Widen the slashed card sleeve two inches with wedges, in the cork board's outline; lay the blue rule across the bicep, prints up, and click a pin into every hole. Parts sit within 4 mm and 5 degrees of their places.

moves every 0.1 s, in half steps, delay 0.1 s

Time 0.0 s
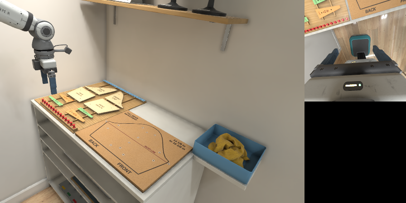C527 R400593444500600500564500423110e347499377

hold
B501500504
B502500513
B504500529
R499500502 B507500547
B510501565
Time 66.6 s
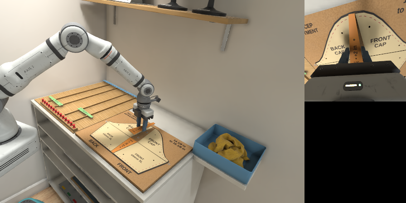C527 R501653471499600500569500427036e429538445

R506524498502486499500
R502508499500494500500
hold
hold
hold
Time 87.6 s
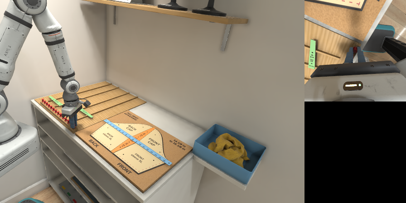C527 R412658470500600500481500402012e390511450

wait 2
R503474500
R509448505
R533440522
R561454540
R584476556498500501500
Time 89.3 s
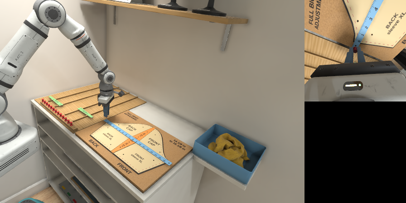C527 R449652495500600500481500402012e403521458

hold
hold
R499510498
R497520497
R497528497
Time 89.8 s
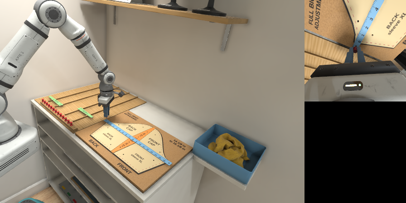C527 R449653495500600500481500402012e404521458

R499528498
R499528498
R499530498
R499528498
hold
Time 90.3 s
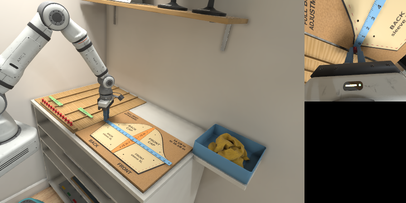C527 R449658494500600500481501402012e406524460

hold
R500508500
R500500500498500501512
R500498500
hold
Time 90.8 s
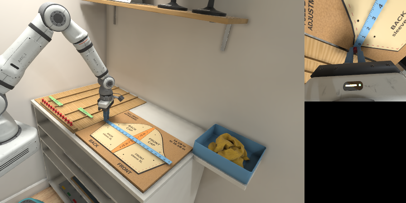C527 R449658494500600500481500402014e406524460

R500498500
R500494500
R496474498
R487454493
R456454481
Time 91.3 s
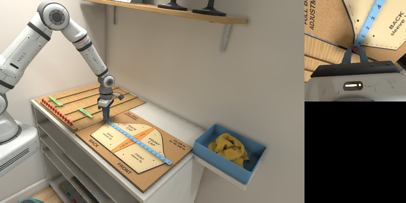C527 R448655494500600500481500402024e405523459

R425470468
R405486459
R403494457
R403498457
R403500457
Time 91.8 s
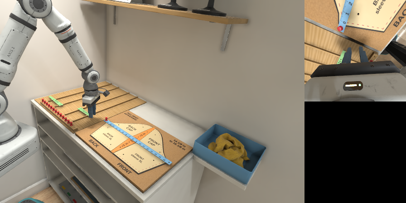C527 R429650486500600500481500402024e393513453

R403502457
R408504459
R425510468
R447514476
R474512487
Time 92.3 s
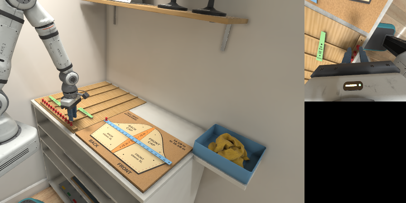C527 R407651476501600500481500402024e382507448

hold
hold
R500500500
hold
R500506500
R503516497
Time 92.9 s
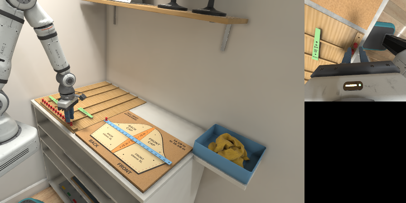C527 R405652475500600500481500402024e382507449

R507526497
R507528497
R506520498
R503510497
hold
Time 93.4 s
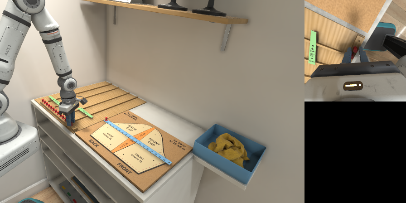C527 R407657474500600500481500402024e386510453

hold
R500498500500500500476
hold
hold
hold
hold
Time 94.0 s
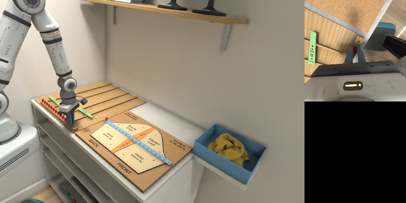C527 R407658474500600500481500402012e387510453

hold
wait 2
R500472500
R507442497
R533428486
R563438472
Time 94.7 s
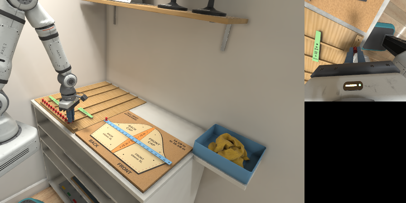C527 R408650474500600500481500402012e383507448

R589462464500500500500
R601484456
R604498454
R606502453
R604502454
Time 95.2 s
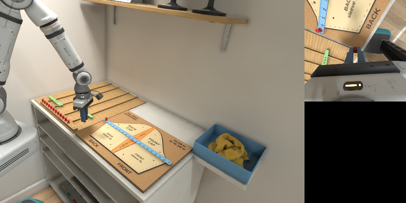C527 R430643464500600501481501402012e386506439

R604502454
R606502455
R606500455
R604500454
R604500454
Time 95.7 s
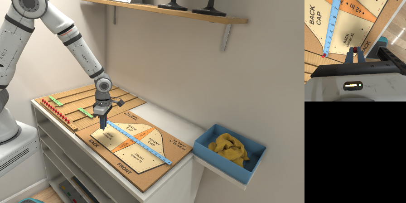C527 R457643453500600500481500402012e400511435

R606500455
R606500455
R604500454
R604500454
R606500455
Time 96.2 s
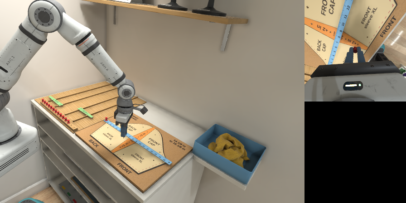C527 R483644441500600500481500402012e415520430

R606500455
R604502454
R604500454
R603500455
R604500454
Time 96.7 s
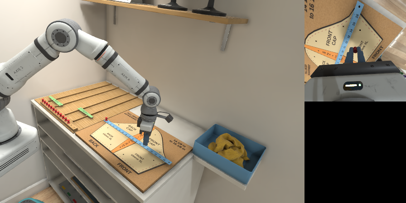C527 R509644430500600500481500402012e429533424

R604502457
R600506458
R579518467
R551528477
R525522490
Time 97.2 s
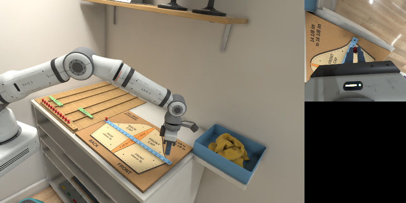C527 R532646420500600500481500402012e444554419

hold
hold
hold
R500500500
R500502500
R503512503
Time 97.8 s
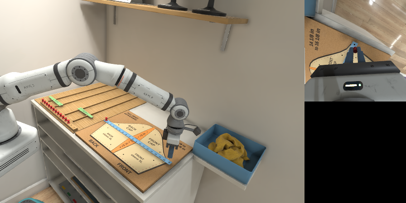C527 R534648420500600500481500402012e446559418

R504524505
R504532505
R501534502
R500532500
R500534500
